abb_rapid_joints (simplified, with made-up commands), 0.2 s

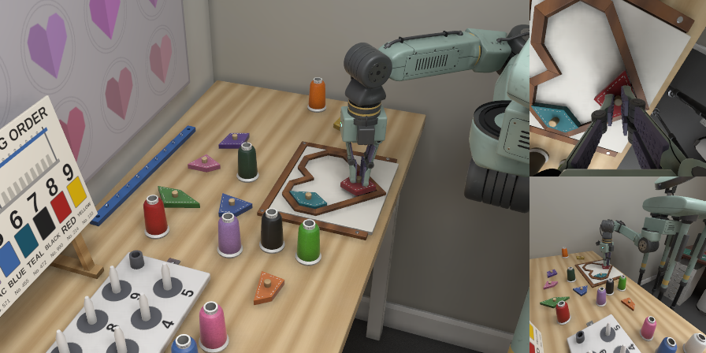R joints 82 98 -72 140 109 -95 -66, 517 -52 48, 0 0 -100, -81 -58 0, 10. Torso joints 570. Base. Camera 41 964 829, 47 -67 -58, -83 -56 -2
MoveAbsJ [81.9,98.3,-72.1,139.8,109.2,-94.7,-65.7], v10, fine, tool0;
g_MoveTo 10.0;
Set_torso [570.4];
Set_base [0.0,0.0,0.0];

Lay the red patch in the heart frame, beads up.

MoveAbsJ [82.1,97.9,-72.8,140.3,108.4,-94.5,-65.6], v30, fine, tool0;
g_MoveTo 0.0;
Set_base [0.1,0.0,0.0];
